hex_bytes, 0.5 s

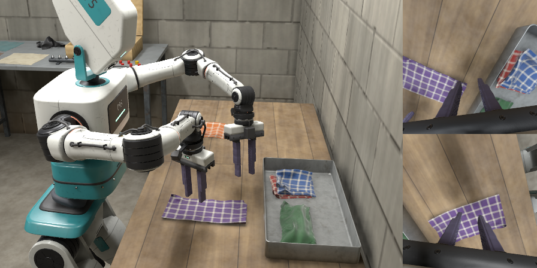R -19 781 1282, 5 99 10, -80 -2 61, 42. L 147 782 1433, 4 98 -21, 90 6 43, 42. Base. Camera 876, 0 41 91, 100 0 0

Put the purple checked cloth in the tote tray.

71D4DB85F76D7C53EAAC87687908738A77F4C23AC8800800800
